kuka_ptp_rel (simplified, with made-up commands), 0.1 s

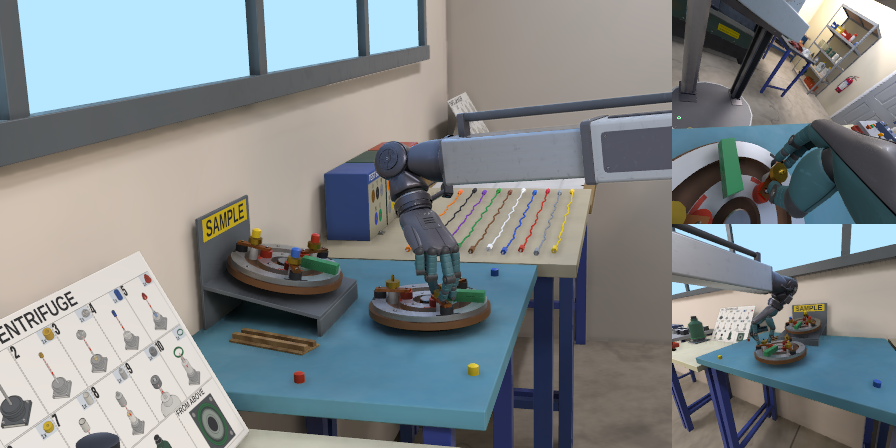R joints 17 84 221 21 -114 -143, 634 -130 924, 0 0 -100, -63 78 -1, 26, tips 15 27 122, 24 69 123, 6 69 123, -8 31 78, -18 32 70. Torso joints 700. Base. Camera 368 1379 1369, 28 -94 -21, -96 -27 -4

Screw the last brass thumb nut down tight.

PTP_REL {A1 0.07, A2 0.00, A3 -0.2, A4 0.22, A5 0.10, A6 0.51}
GRIP(20.7)
SET_thumb({thumb_x 0.6, thumb_y 4.3, thumb_z -0.4})
SET_index({index_x 0.0, index_y -3.0, index_z 0.0})
SET_middle({middle_x 0.0, middle_y -3.0, middle_z 0.0})
